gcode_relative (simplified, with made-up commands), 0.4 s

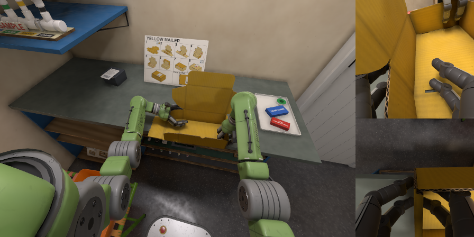R 536 -119 836, 0 0 -100, -8 100 0, 4, tips 19 -6 145, 18 14 145, -18 13 144, -18 -7 146. L 632 108 838, 18 -93 -33, -96 -9 -27, 50, tips 18 33 147, 18 -33 146, -18 -33 147, -18 33 146. Base. Head 14 50. Camera 106 19 1458, 62 15 -77, 24 -97 0

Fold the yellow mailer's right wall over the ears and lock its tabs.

T1 G91 G1 X0.0 Y0.0 Z0.0 A0.0 B0.0 C0.0 S0.0
T2 G91 G1 X-2.7 Y-0.6 Z2.5 A0.4 B-4.9 C0.2 S38.4
T2 M100 (index) 0.0 0.9 0.5
